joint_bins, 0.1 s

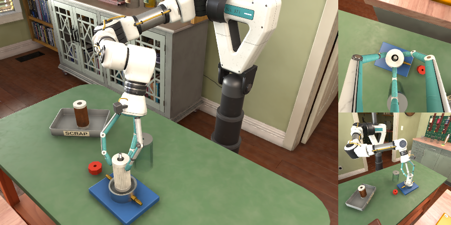R joints 74 23 -70 88 -123 83 -21, 641 36 142, 41 14 -90, -11 -97 -21, 45, tips 0 -29 199, 26 15 199, -25 14 199. Torso joints 504. Camera 1010 551 744, -61 -56 -56, -69 73 2

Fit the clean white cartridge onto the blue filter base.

128 128 128 127 128 127 128 45 128 128 128 128 128 128 128 128 128 128
